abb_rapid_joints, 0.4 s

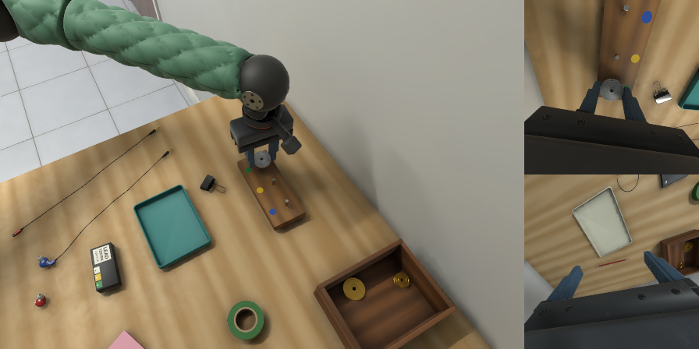R joints 96 52 -86 96 -86 98 -136, 823 -333 260, 0 0 -100, 0 100 0, 110. L joints 81 45 -87 87 84 -86 135, 880 288 53, 0 0 -100, -100 -5 0, 39. Torso joints 613. Base. Camera 735 -100 655, 19 49 -85, 94 -35 0
T_ROB_R: MoveAbsJ [95.7,52.3,-85.5,95.7,-86.0,98.2,-136.1], vmax, fine, tool0;
T_ROB_R: g_MoveTo 110.0;
T_ROB_L: MoveAbsJ [81.2,44.7,-86.6,87.0,83.7,-86.5,135.3], vmax, fine, tool0;
T_ROB_L: g_MoveTo 38.7;
Set_torso [612.6];
Set_base [0.0,0.0,0.0];

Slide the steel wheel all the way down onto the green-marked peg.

T_ROB_L: MoveAbsJ [80.7,45.2,-85.8,87.0,84.7,-85.5,134.7], vmax, fine, tool0;
T_ROB_L: g_MoveTo 28.9;
